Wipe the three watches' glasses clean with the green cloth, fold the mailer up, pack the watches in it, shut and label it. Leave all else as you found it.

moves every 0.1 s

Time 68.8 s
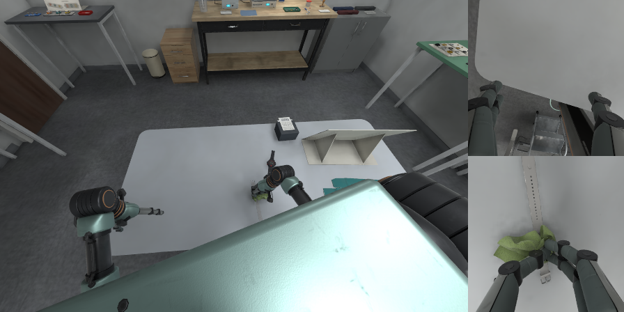C556 R530698320465594498406465495000t500499645i512506645m488508648e578626249 L410660282500600500594500533126t500575645i512426647m488426647e426628210 E480557

hold
R503502498
R505501497
R504501500
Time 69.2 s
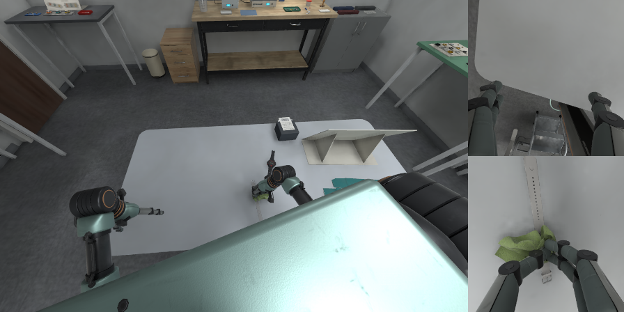C556 R531698320465594498406465495000t500499645i512506645m488508648e579626248 L410660282500600500594500533126t500575645i512426647m488426647e426628209 E480557

R502501503
R499501503
R496501502
R494501498
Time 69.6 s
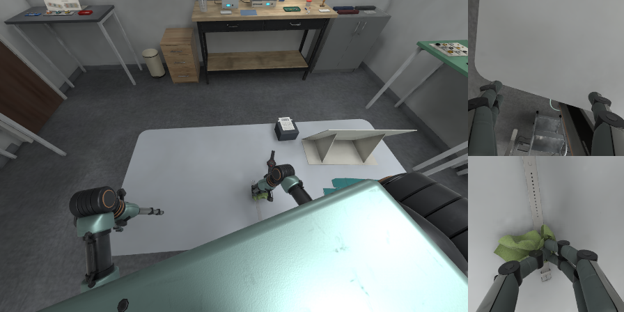C556 R530698321466594498406465495000t500499645i512506645m488507648e578626249 L410660282500600500594500533126t500575645i512426647m488426647e426628209 E480557

R495501495
R499501492
R502501492
R506501494
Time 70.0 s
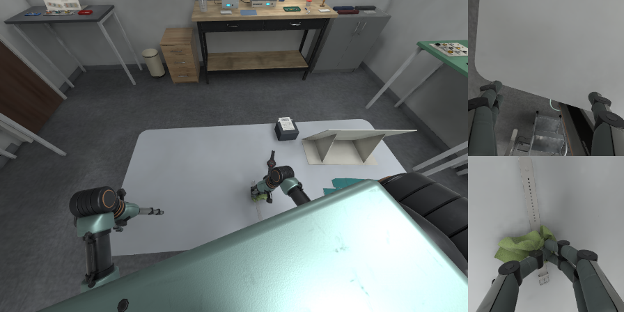C556 R529698319466594499406466495000t500499645i512506645m488507648e577626247 L410660282500600500594500533126t500575645i512426647m488426647e426628209 E480557

R508501497
R508501501
R506501505
R501501507
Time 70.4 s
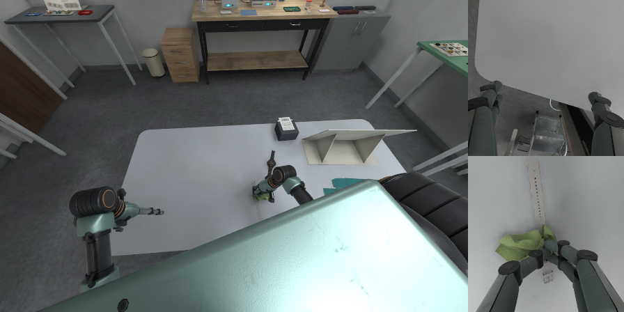C556 R532698320466594498406465495000t500499645i512506645m488507648e579625248 L410660282500600500594500533126t500575645i512426647m488426647e426628209 E480557

R497501506
R493501502
R493501498
R495501494
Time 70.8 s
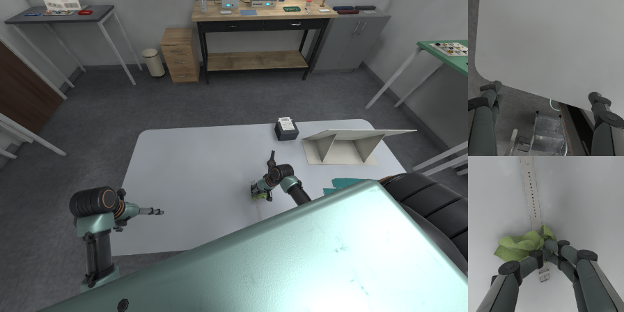C556 R529698321466594498406466495000t500499645i512506645m488507648e577626249 L410660282500600500594500533126t500575645i512426647m488426647e426628209 E480557

R498501492
R503501491
R506501493
R508501497
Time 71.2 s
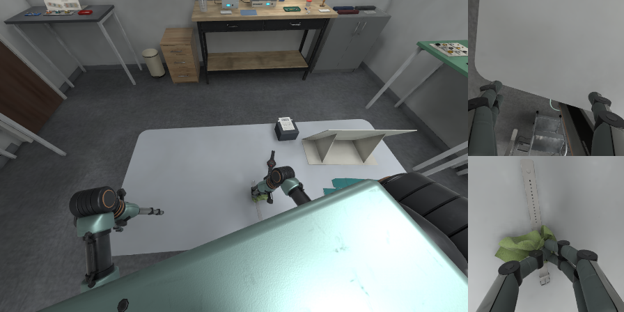C556 R530698318466594499406466495000t500499645i512506645m488507648e578626247 L410660282500600500594500533126t500575645i512426647m488426647e426628209 E480557

R508501502
R506501505
R502501506
R497501505
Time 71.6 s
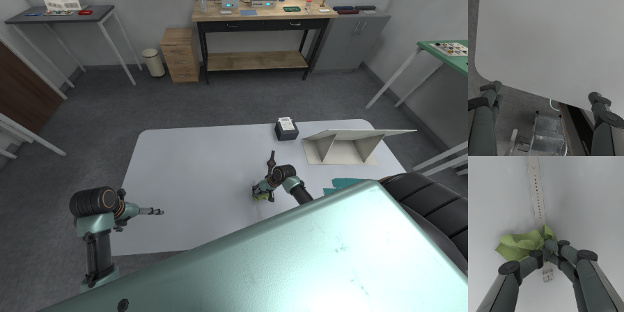C556 R531698320466594498406465495000t500499645i512506645m488507648e579625249 L410660282500600500594500533126t500575645i512426647m488426647e426628209 E480557

R494501502
R495501498
R497501495
R501501495
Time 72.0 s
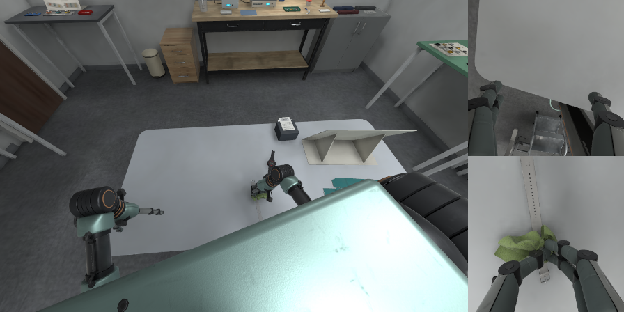C556 R529698320466594499406466495000t500499645i512506645m488507648e577626249 L410660282500600500594500533126t500575645i512426647m488426647e426628209 E480557

R503498496
R504484500
R503470505500500498500
R503467517500500494500
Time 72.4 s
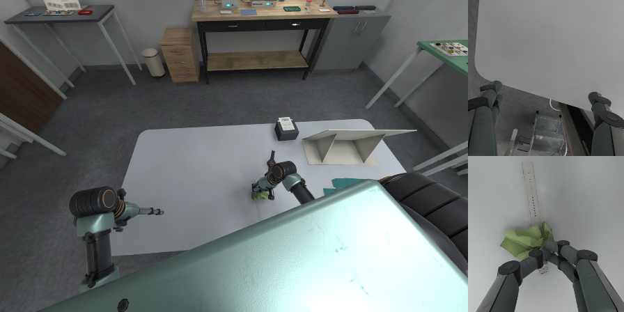C556 R531691321467595498406467495000t500499645i512506645m488507648e579625249 L410660282500600500594500533126t500575645i512426647m488426647e426628209 E480557

R503471529501500491500
R504476537501500489500
R504480535500500489500
R503487523500500492500
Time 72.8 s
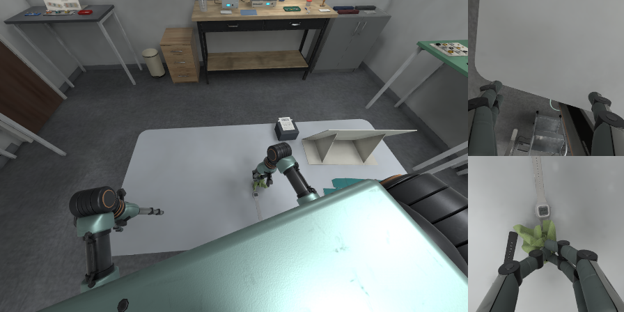C557 R533682335481598499402481495000t500499645i512506645m488507648e574627261 L410660282500600500594500533126t500575645i512426647m488426647e426628209 E480557

R501495507
hold
hold
hold
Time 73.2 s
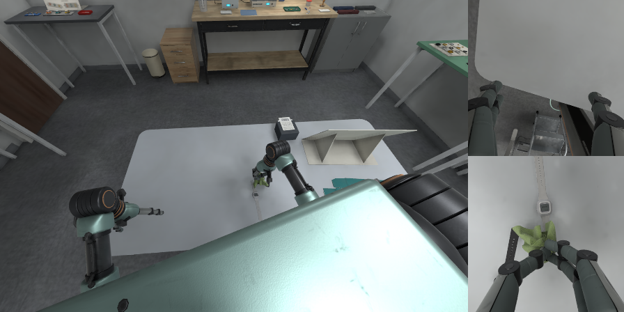C556 R533681336483599499402483495000t500499645i512506645m488507648e572628263 L410660282500600500594500533126t500575645i512426647m488426647e426628209 E480557

hold
hold
hold
hold
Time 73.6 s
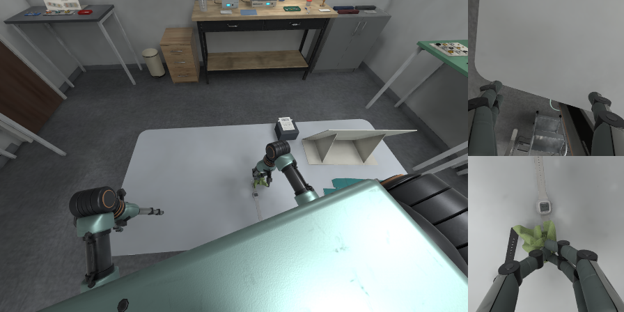C557 R533681336483599499402483495000t500499645i512506645m488507648e572628263 L410660282500600500594500533126t500575645i512426647m488426647e426628209 E480557

hold
hold
hold
hold
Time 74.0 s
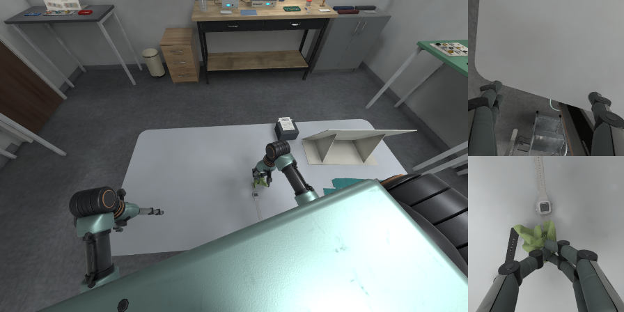C557 R533681336483599499402483495000t500499645i512506645m488507648e572628263 L410660282500600500594500533126t500575645i512426647m488426647e426628209 E480557

hold
hold
hold
hold
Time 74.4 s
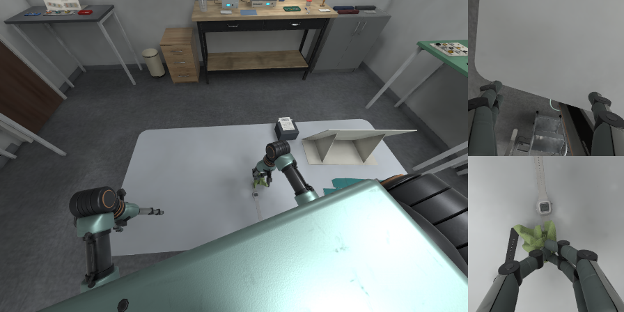C557 R533681336483599499402483495000t500499645i512506645m488507648e572628263 L410660282500600500594500533126t500575645i512426647m488426647e426628209 E480557

hold
hold
hold
hold
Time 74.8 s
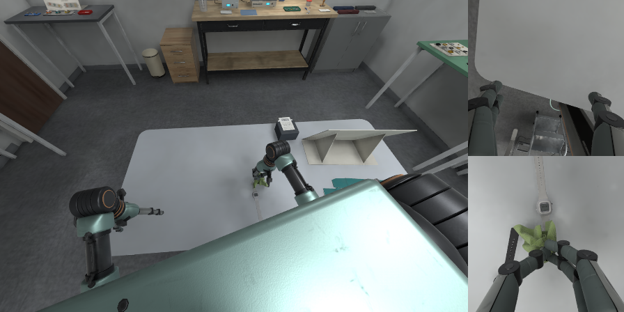C557 R533681336483599499402483495000t500499645i512506645m488507648e572628263 L410660282500600500594500533126t500575645i512426647m488426647e426628209 E480557

R510496483501493498500
R521493467502485497500
R527492456502480496500
R526492457502480496500
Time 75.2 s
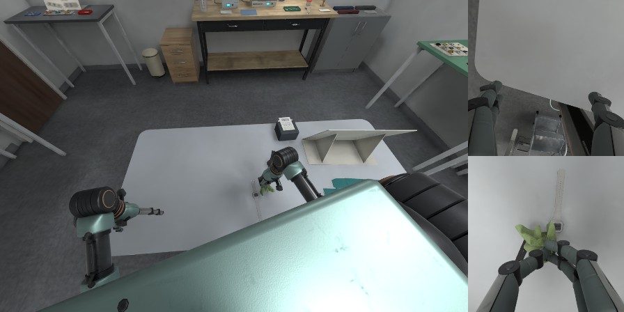C557 R540679325487599499403487478000t500499645i512506645m488508648e581625254 L410660282500600500594500533126t500575645i512426647m488426647e426628209 E480557

R526492458502480495500
R525492459502481495500
R525492458502480495500
R526492457501480495500
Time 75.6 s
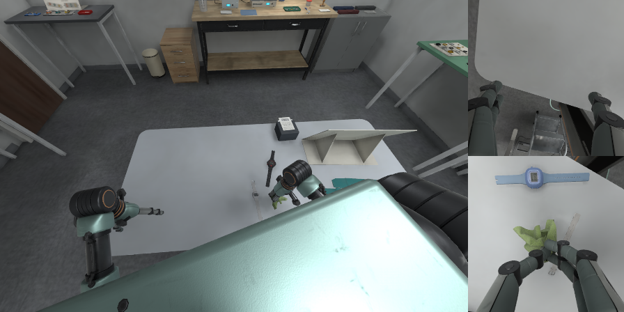C557 R550676309494600499412494452000t500499645i512506645m488508648e595617241 L410660282500600500594500533126t500575645i512426647m488426647e426628209 E480557

R527492457501480495500
R524492460502482496500
R515494474501488498500
hold
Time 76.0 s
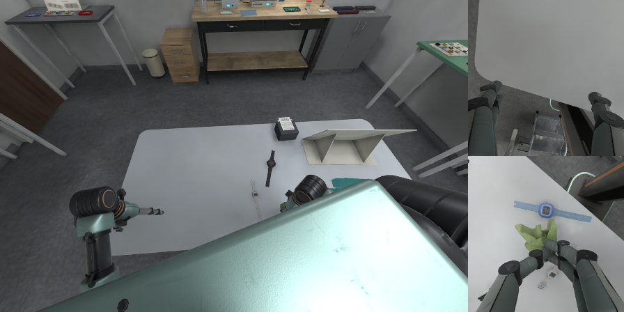C556 R559673294500600500426500432000t500499645i512506645m488508648e609602234 L409660282500600500594500533126t500575645i512426647m488426647e426628209 E480557

hold
hold
hold
hold
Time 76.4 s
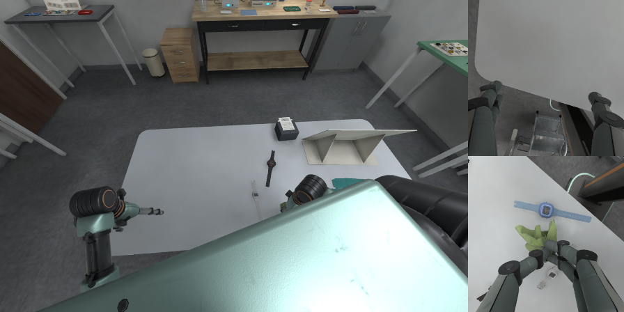C557 R559673293500600500427500432000t500499645i512506645m488508648e610602234 L410660282500600500594500533126t500575645i512426647m488426647e426628209 E480557

R501500499
L499500499
hold
hold
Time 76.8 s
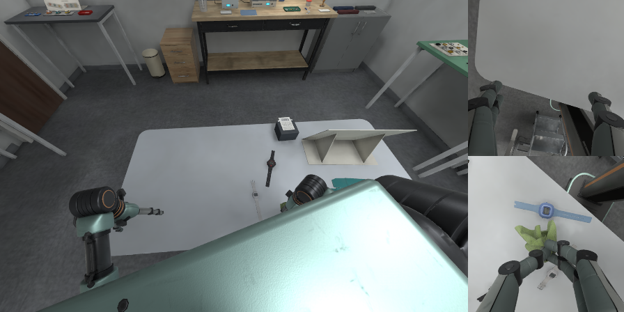C556 R559674294500600500427499432000t500499645i512506645m488508648e610602234 L409660282500600500594500533126t500575645i512426647m488426647e426628209 E480557

hold
hold
hold
hold
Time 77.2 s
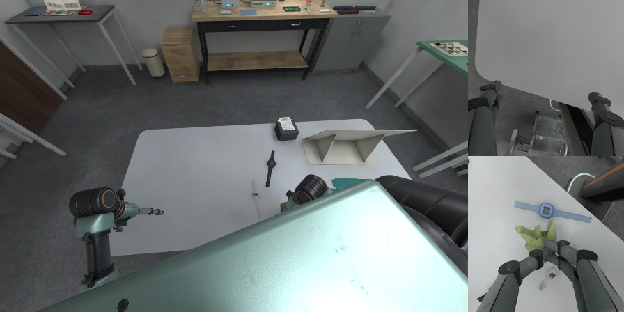C556 R559674294500600500427500432000t500499645i512506645m488508648e610602234 L409660282500600500594500533126t500575645i512426647m488426647e426628209 E480557

hold
R508511494496500505500
R516521488491499510500
R523527484487500513500 L501499500
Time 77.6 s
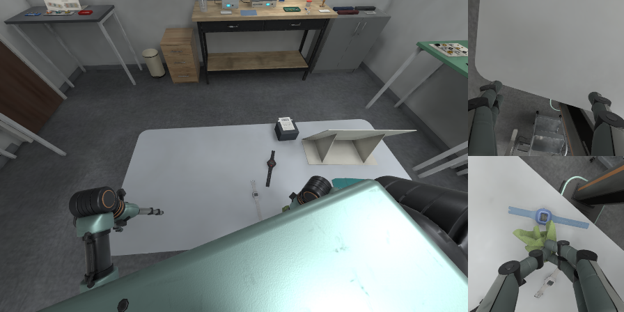C556 R563679290491599492428488432000t500499645i512506645m488508648e618595240 L409660282500600500594500533126t500575645i512426647m488426647e426628209 E480557

R521526485487500513500
R518527486489501512500
R513527487491500510500
R506527489495500506500
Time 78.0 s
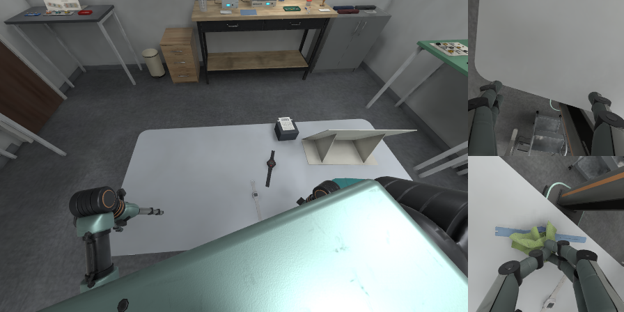C557 R569690284476594477431467436000t500499645i512506645m488508648e623589245 L409660282500600500594500533126t500575645i512426647m488426647e426628209 E480557

R499526492
R496522494
R496518496500500500500
R497510498
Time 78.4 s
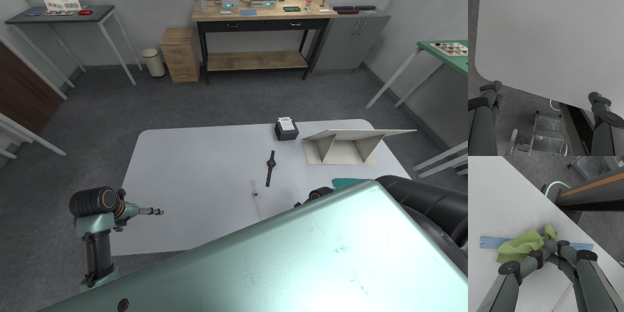C556 R568699283474594477431465436000t500499644i512506645m488508648e615599239 L409660282500600500594500533126t500575645i512426647m488426647e426628209 E480557

hold
hold
hold
hold
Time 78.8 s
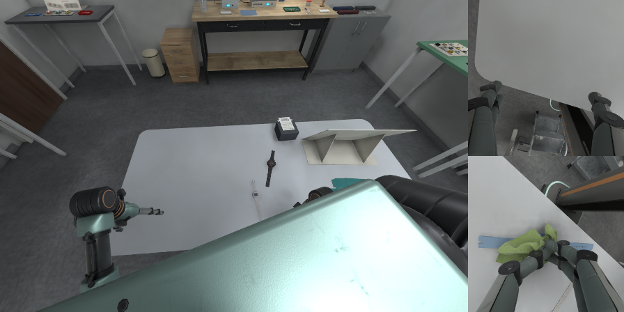C556 R568699283475594477431466436000t500499644i512506645m488508648e614599239 L409660282500600500594500533126t500575645i512426647m488426647e426628209 E480557

R503502498
R506501497
R505501499
R502502503
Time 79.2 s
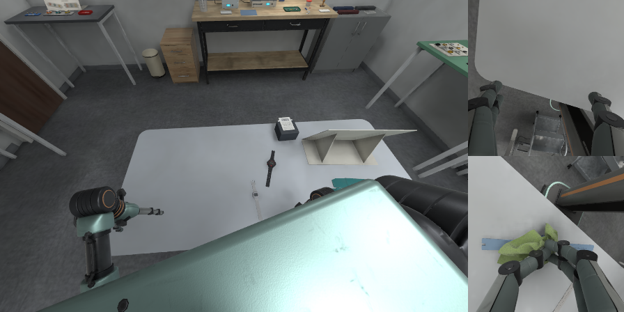C556 R569698283474594477431466436000t500499644i512506645m488508648e616598239 L409660282500600500594500533126t500575645i512426647m488426647e426628209 E480557

R498502504
R496501502
R495501499
R495501496
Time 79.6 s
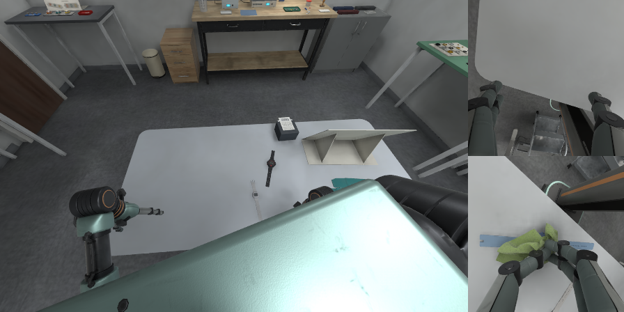C556 R568699283475594477431466436000t500499644i512506645m488508648e614599239 L409660282500600500594500533126t500575645i512426647m488426647e426628209 E480557

R498501494
R501501492
R505502494
R507502497
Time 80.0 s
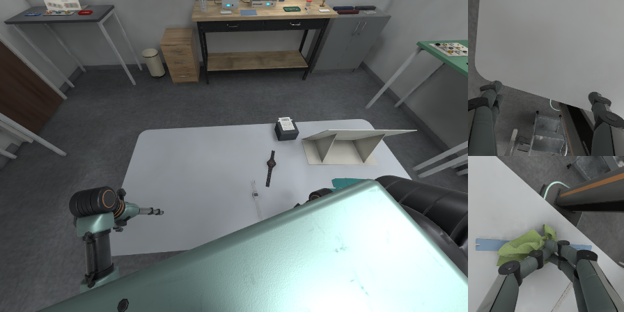C556 R568698281474594477431466436000t500499644i512506645m488508648e615598238 L409660282500600500594500533126t500575645i512426647m488426647e426628209 E480557

R508502502
R506501505
R502501507
R497501506
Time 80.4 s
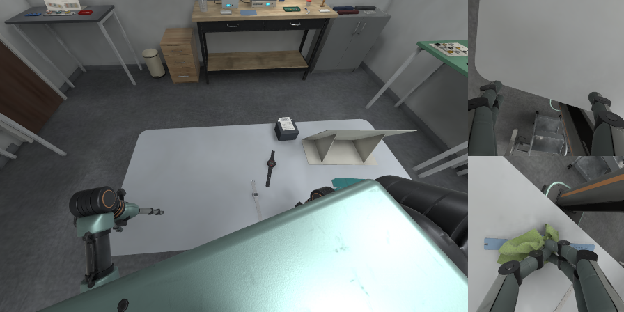C556 R569699283474594477431466436000t500499644i512506645m488508648e616598240 L409660282500600500594500533126t500575645i512426647m488426647e426628209 E480557

R494501503
R492501499
R494501495
R497501492
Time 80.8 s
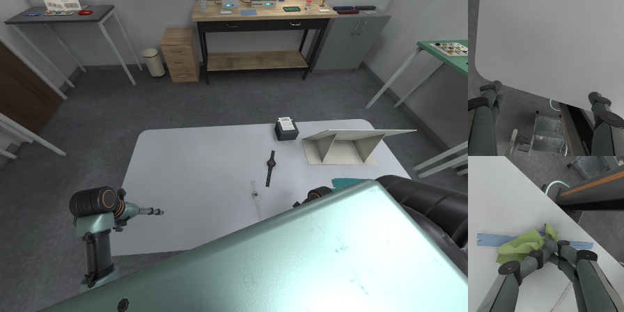C556 R567698283475594477431466436000t500499644i512506645m488508648e614600239 L409660282500600500594500533126t500575645i512426647m488426647e426628209 E480557

R502501492
R506502493
R508502497
R508501502
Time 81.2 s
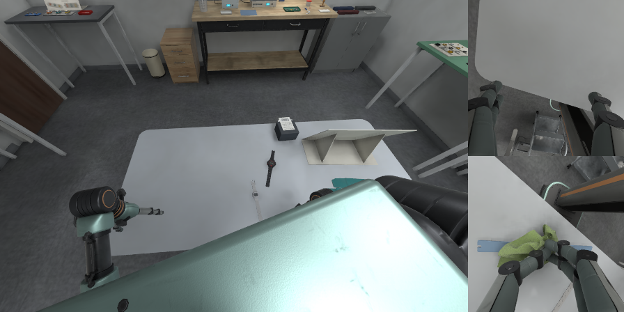C556 R568698281474594477431466436000t500499644i512506645m488508648e615598238 L409660282500600500594500533126t500575645i512426647m488426647e426628209 E480557

R505501505
R502501507
R497501506
R494501503
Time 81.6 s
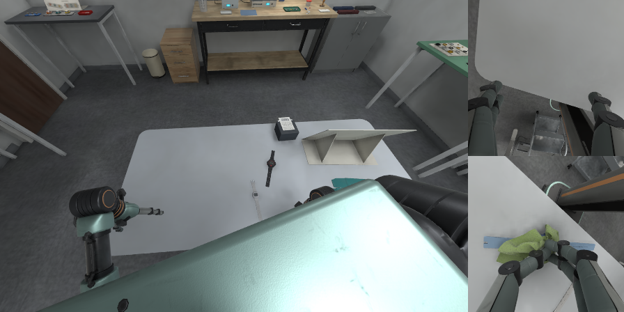C556 R568699284475594477431466436000t500499644i512506645m488508648e615598240 L409660282500600500594500533126t500575645i512426647m488426647e426628209 E480557

R495501499
R497501495
R500501495
R502499497
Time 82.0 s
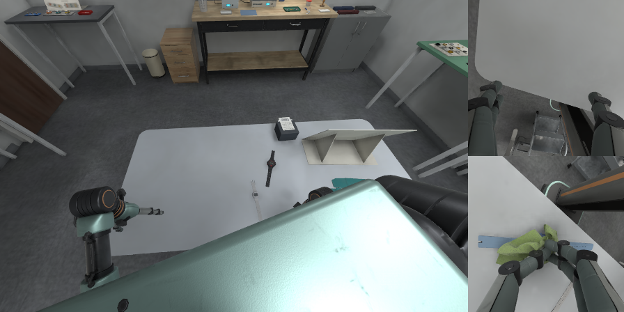C556 R568698283475594477431466436000t500499644i512506645m488508648e614599239 L409660282500600500594500533126t500575645i512426647m488426647e426628209 E480557

R502484501
R498470505501500499500
R490466515504500496500
R482471524506500493500
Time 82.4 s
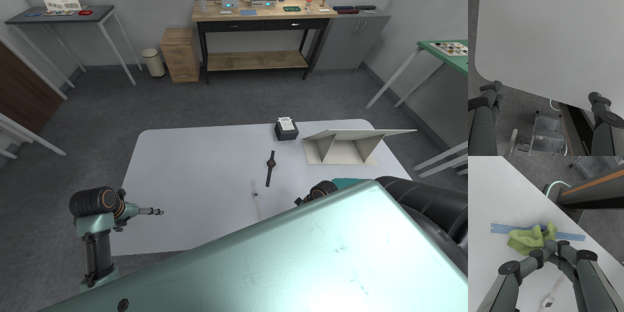C556 R566689285477595479431469435000t500499644i512506645m488508648e620592244 L409660282500600500594500533126t500575645i512426647m488426647e426628209 E480557

R478476530507500492500
R479479530507500492500
R487486520505500494500
R495495507
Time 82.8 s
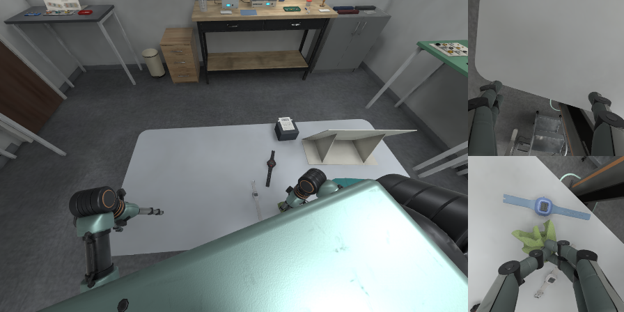C556 R560681297488598488428483433000t500499644i512506645m488508648e614601244 L409660282500600500594500533126t500575645i512426647m488426647e426628209 E480557

hold
hold
hold
R500499499
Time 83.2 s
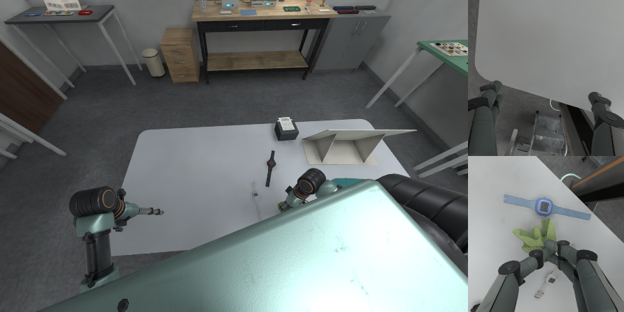C556 R559681297488598488428483433000t500499644i512506645m488508648e613602244 L409660282500600500594500533126t500575645i512426647m488426647e426628209 E480557

hold
hold
hold
hold
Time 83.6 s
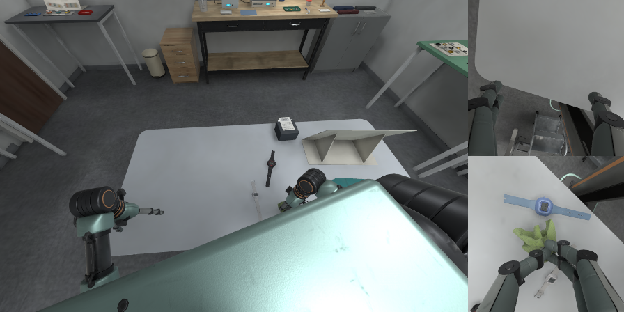C556 R559681297488598488428483433000t500499644i512506645m488508648e613602244 L409660282500600500594500533126t500575645i512426647m488426647e426628209 E480557

hold
hold
hold
hold
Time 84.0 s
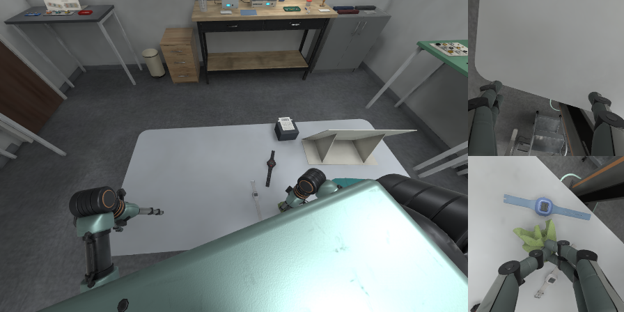C556 R559681297488598488428483433000t500499644i512506645m488508648e613602244 L409660282500600500594500533126t500575645i512426647m488426647e426628209 E480557

hold
hold
hold
hold
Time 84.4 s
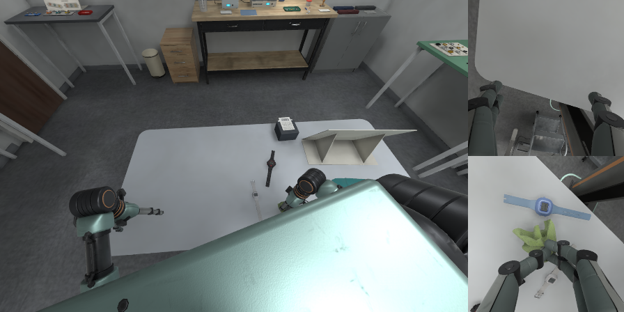C556 R559681297488598488428483433000t500499644i512506645m488508648e613602244 L409660282500600500594500533126t500575645i512426647m488426647e426628209 E480557

hold
R506499519503500498500
R513498540506500496500
R517497552507500494500
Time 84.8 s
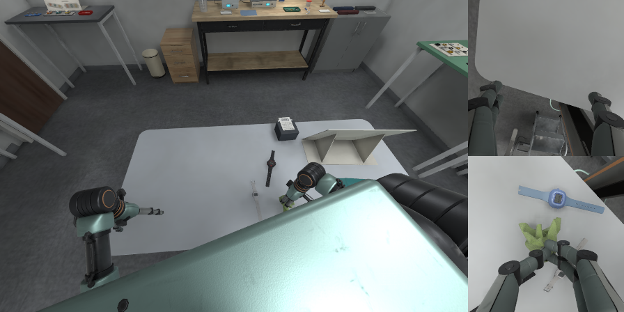C556 R563681308491599493427489432000t500499644i512506645m488508648e614603249 L409660282500600500594500533126t500575645i512426647m488426647e426628209 E480557

R517497552506500494500
R517497550506499494500
R517497549507499494500
R517497549507500493500
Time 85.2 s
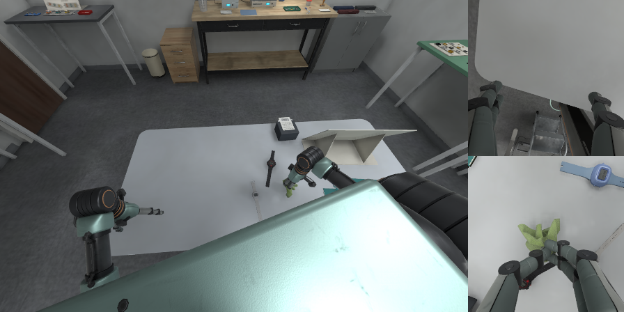C557 R570680328499600501427500431000t500499644i512506645m488508648e611606259 L409660282500600500594500533126t500575645i512426647m488426647e426628209 E480557

R516497550507500493500
R516497550507500494500
R516497550507500494500
R517497550507500494500
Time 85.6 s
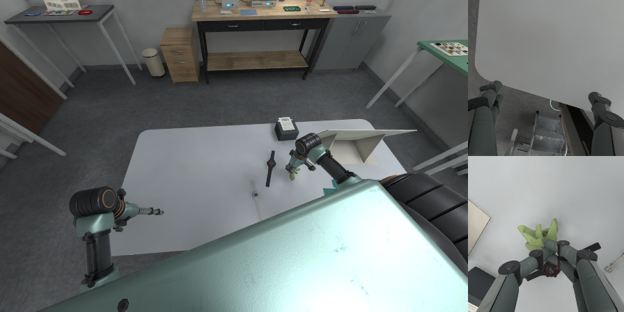C557 R578679350508599509428512432000t500499644i512506645m488508648e604611269 L409660282500600500594500533126t500575645i512426647m488426647e426628209 E480557

R516496550508499493500
R516496549508499493500
R516497549507500493500
R517499550507500494500
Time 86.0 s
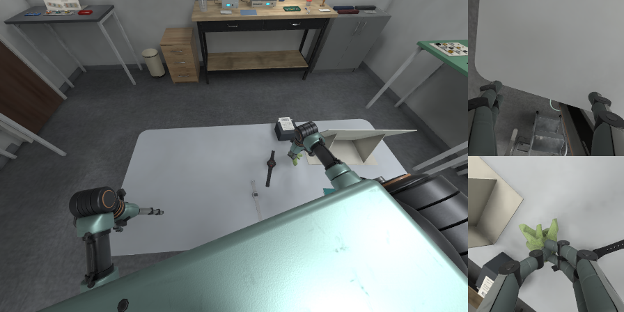C557 R585679370517597518430525433000t500500644i512506645m488508648e595614281 L409660282500600500594500533126t500575645i512426647m488426647e426628209 E480557

R516503548507500494500
R513512538506500495500
R508521525504500496500
R504527511
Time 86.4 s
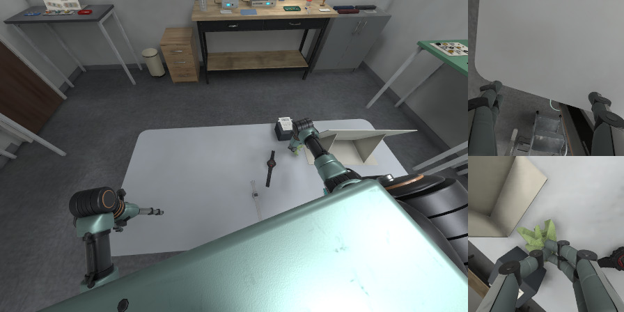C557 R590685384523594524432533435000t500500644i512506645m488508648e586615291 L409660282500600500594500533126t500575645i512426647m488426647e426628208 E480557

R501530504502499499500
R500531499
R500529499501500500500
R500518499
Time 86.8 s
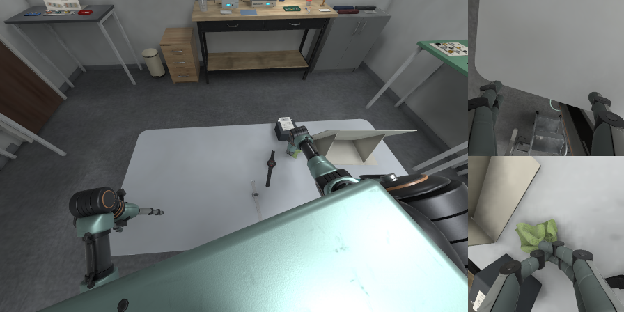C557 R590696385523594525432534435000t500501644i512497641m488509648e580616295 L409660282500600500594500533126t500575645i512426647m488426647e426628208 E480557

R499506499t500528479i500489493
hold
hold
hold
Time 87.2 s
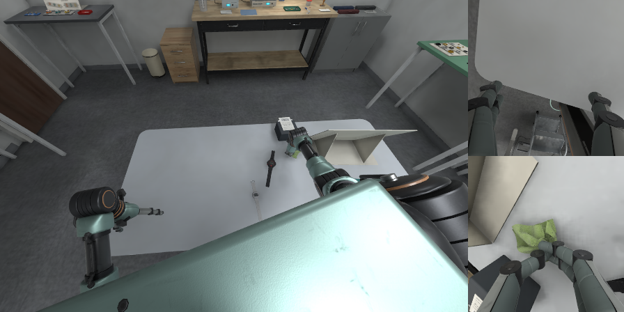C557 R590698385523594525432534435000t500502643i512497641m488509648e579616295 L409660282500600500594500533126t500575645i512426647m488426647e426628208 E480557

hold
hold
R500498499
hold
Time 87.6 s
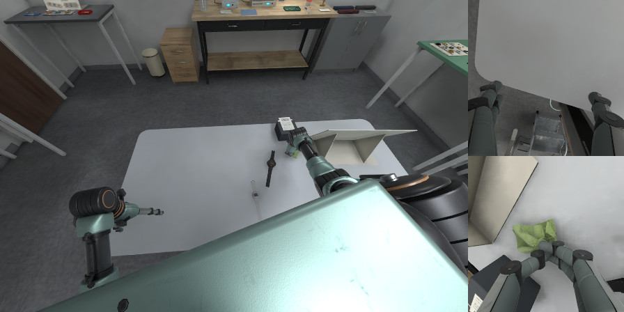C557 R590698385523594525432534435000t500502643i512497641m488509648e579616295 L409660282500600500594500533126t500575645i512426647m488426647e426628208 E480557

hold
hold
hold
hold
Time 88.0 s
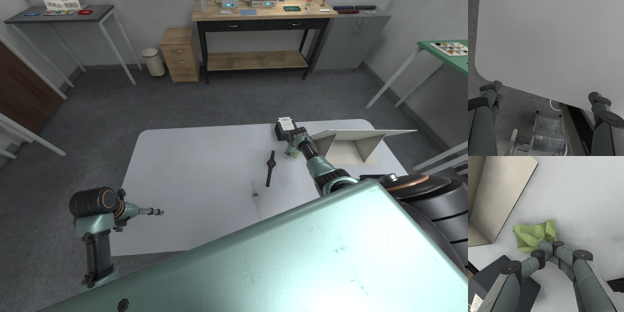C557 R590698385523594525432534435000t500502643i512497641m488509649e579616295 L409660282500600500594500533126t500575645i512426647m488426647e426628208 E480557

hold
Rt500525481i500491494m500470483
Rt500507493i500505501m500487492
Rt500479502i500522505m500514498
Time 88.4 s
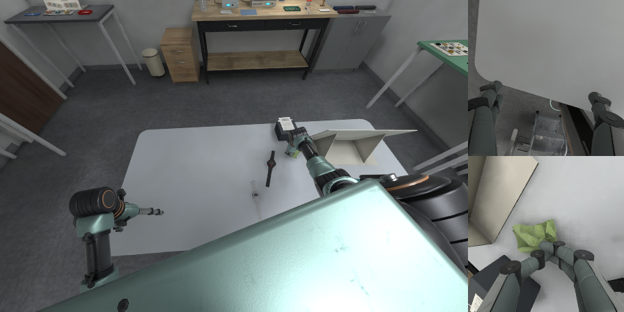C557 R590698385523594525432534435000t500502642i512499641m488510648e579616295 L409660282500600500594500533126t500575645i512426647m488426647e426628208 E480557

Rt500465503i500537505m500528498
Rt500456504i500535506m500531499
Rt500470501i500528502m500521499
Rt500487499i500513500m500508499
